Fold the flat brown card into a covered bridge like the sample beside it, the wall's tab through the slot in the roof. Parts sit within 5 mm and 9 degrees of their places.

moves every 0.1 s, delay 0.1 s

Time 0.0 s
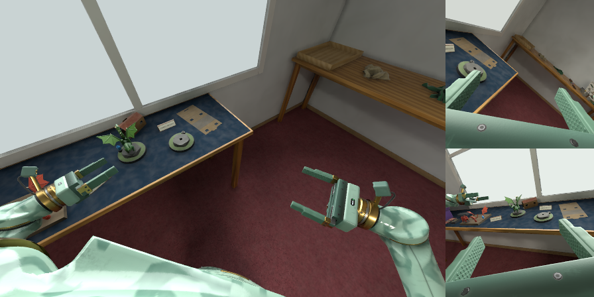C550 R552601303414507551551500586110e594606204 L414605323562507578573459445110e398590212

hold
B501499503
B504498511
B509496522
B514494533
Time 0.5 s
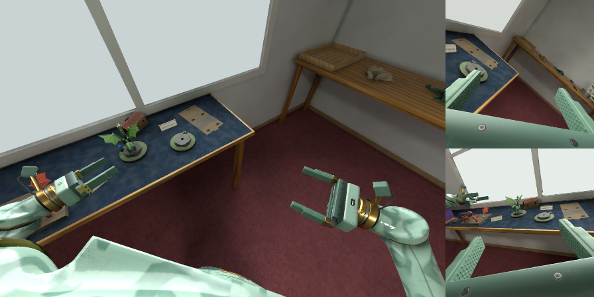C550 R553601303414507551551500586110e594607204 L414605323562507578573459445110e398590212

B518492544
B522490553
B525488561
B528487569
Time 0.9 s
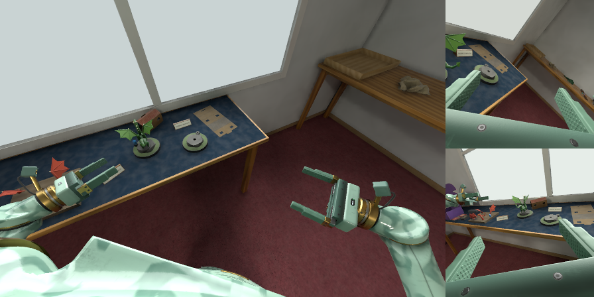C550 R553601303414507551551500586110e593607201 L414605323562507578573459445110e397590213

B531487575
B533487579
B534486582
B534486583
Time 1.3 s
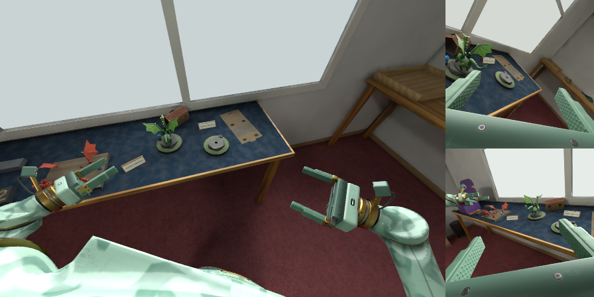C550 R552601303414507551551500586110e594606204 L414605323562507578573459445110e398590211

B534486583
B533486580
B531486576
B529487570
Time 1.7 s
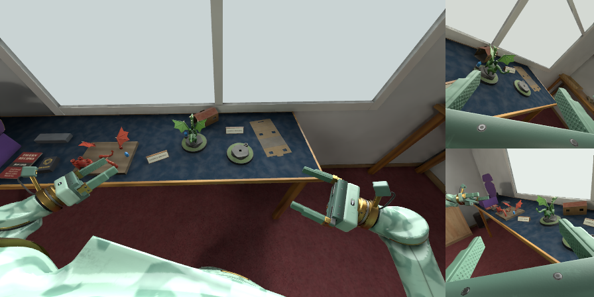C550 R552601303414507551551500586110e592606200 L414605323562507578573459445110e396590213

B527489564
B523490556
B519491547
B515493537
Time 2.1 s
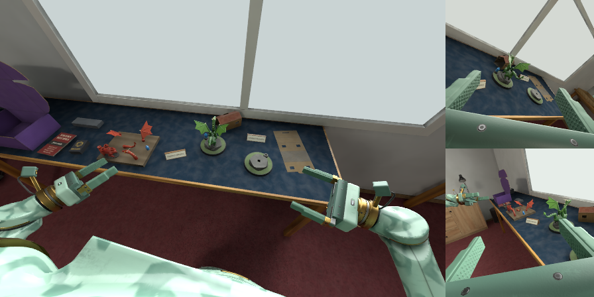C550 R552601303414507551551501586110e593606201 L414605323562507578573459445110e397590212

B511495526
B506497515
hold
hold
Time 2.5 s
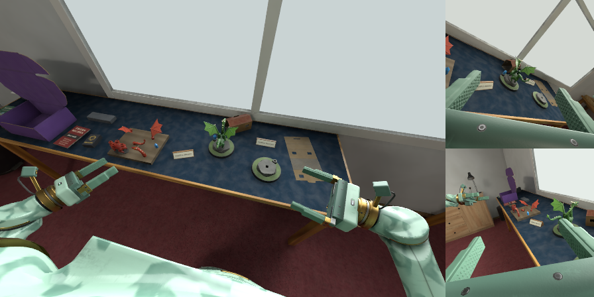C550 R552601303414507551551501586110e594606204 L414605323562507578573459445110e398590211

hold
hold
hold
R500501500 L500501500
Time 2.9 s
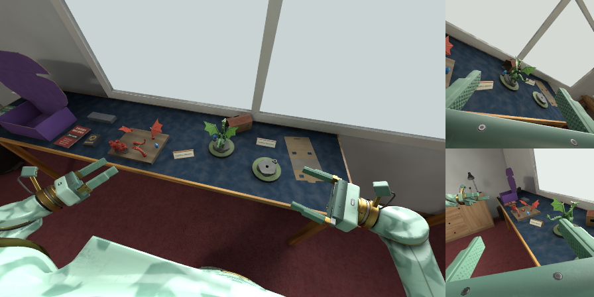C550 R552601303414507551551500586110e594606204 L414605323562507578573459445110e398590212

R500506500e510501499 L500506500e500505500
R500513500e517504498 L500513500e500511500
R501520500e518510498 L500520500e501517501
R500525500e514513499 L500525500e503521502
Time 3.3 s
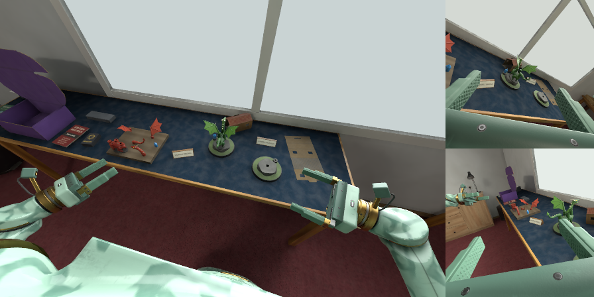C550 R552602302414507551551501586110e599604202 L413606322562507578573459445110e398590210

R500527500e511515500 L500527500e504522502
R500524500e509516500 L500524500499500500500e503520502
R500523500e508516500 L500523500e502519501
R500522500499500500500e508516500 L500522500e502519501
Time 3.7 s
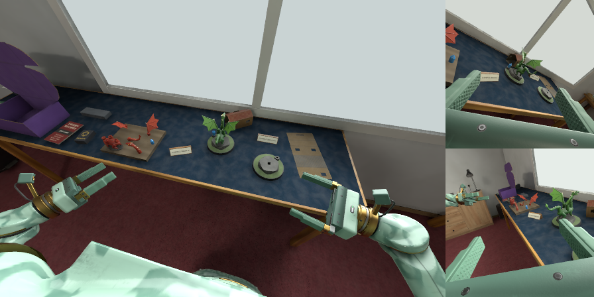C550 R551604298414507551551501586110e602601199 L413607319562508578573459446110e398589208

R500521500e507517501 L500521500e503519501
R500521500e507517501 L500521500e503519501
R500522499e507517500 L500522500e503520502
R500522499e507517500 L500522500e504520502
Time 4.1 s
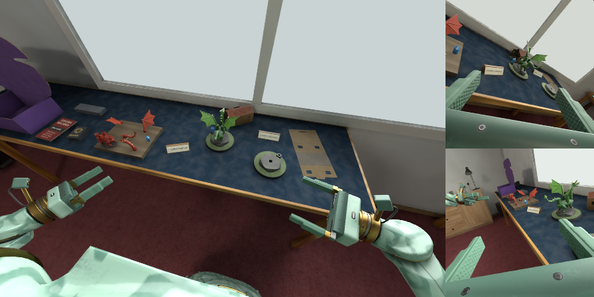C550 R550603295414508551551501586110e604599195 L412607315562508578573459446110e398588205

R500520500e507516501 L500520500e504519501
R500518500501500500500e508515501 L500518499e504518501
R500513499e509513501 L500513499501500500500e503516500
Re509507501 Le502510500
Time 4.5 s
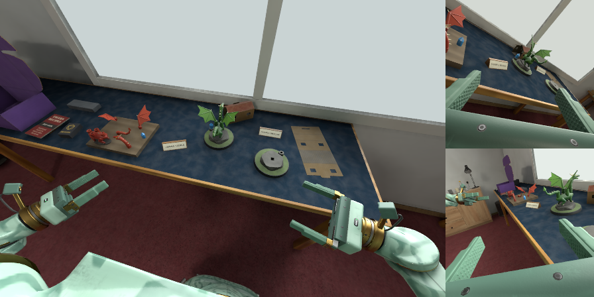C550 R549602291414508551551501586110e606596191 L411605311562507578573459445110e399586202

L500501500
hold
hold
hold
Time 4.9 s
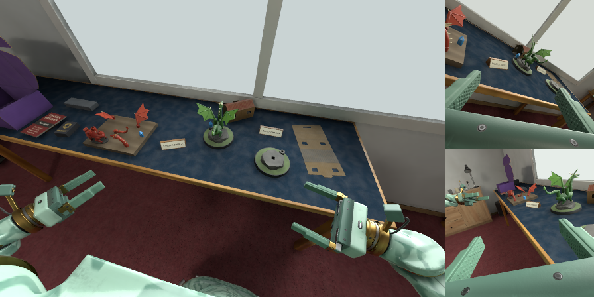C550 R549600290414507551551500586110e608595191 L410604310562507578573459445110e399586201

R504504510498504500496 L515494505494505492496
R508507520495510500490 L531486511488510483490
R513509529493515500500 L545479516481515477500
R516510533491517500494 L551476517475518475494
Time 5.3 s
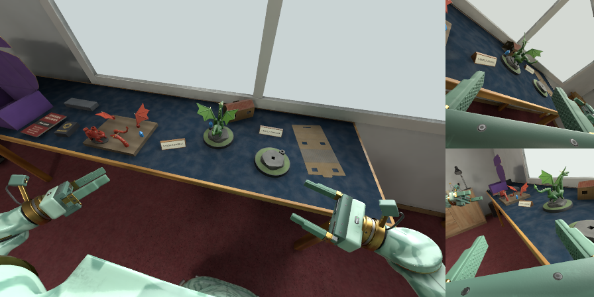C550 R551603295419510558559504581100e607595192 L419601314570505571560442445100e395585204

R519510534489518501500 L554474517471520474500
R520510535489518502494 L555473517468520475494
R521509534489517502500 L555474517466519478500
R522509533488517503494 L554474517464518481494
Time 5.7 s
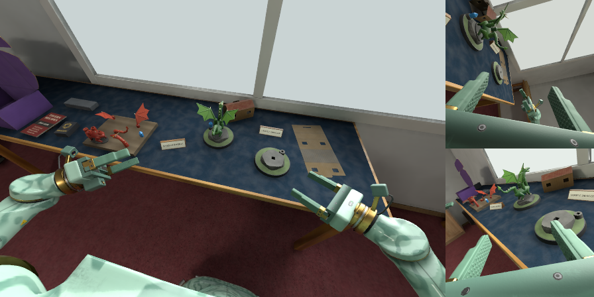C550 R560607311437520575578518560088e608597199 L444588322590500544514405471088e379580228

R523508532488516504500 L554475516462518483500
R523508531488515505494 L553476516461517485494
R522507528488513505500 L548478515463514489500
R520507524489512505496 L542481513466512492496
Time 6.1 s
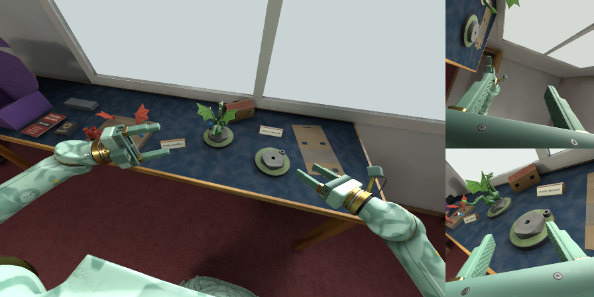C550 R568610323451529582586530541076e608598206 L464579328597496524492402518076e375575250

R519506522489510505500 L540483512467511494500
R518506521489509505494 L539484512467510495494
R519506521489509506500 L542483514465509497500
R520507522488510508494 L547482514462510497494
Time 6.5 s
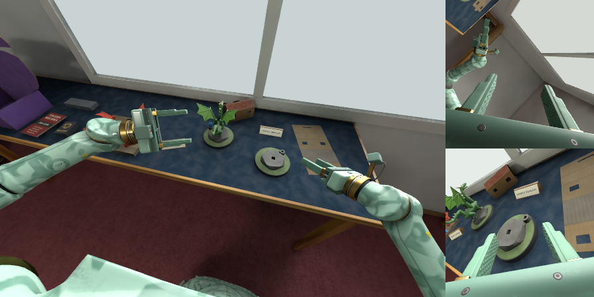C550 R577614334461540583588543521066e605601217 L484572334600495508491427568066e381572276

R522507523486510509500 L552481515459510498500
R522507524485510510493 L555482515456510500493
R522508523484510511500 L557483515455509502500
R522508522483510512494 L559484515454508503494
